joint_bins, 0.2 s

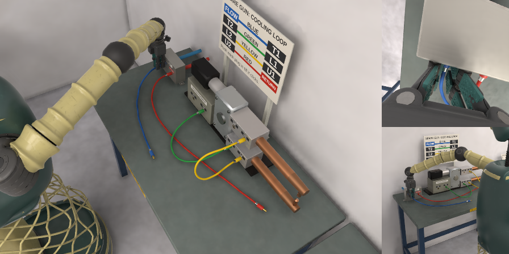R joints 108 -18 41 51 -37 -65 49, 852 283 63, -1 0 -100, -1 -100 0, 15. Torso joints 646. Camera 228 -1034 1321, 34 54 -78, 85 -52 1

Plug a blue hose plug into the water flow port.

128 128 128 128 128 128 128 77 128
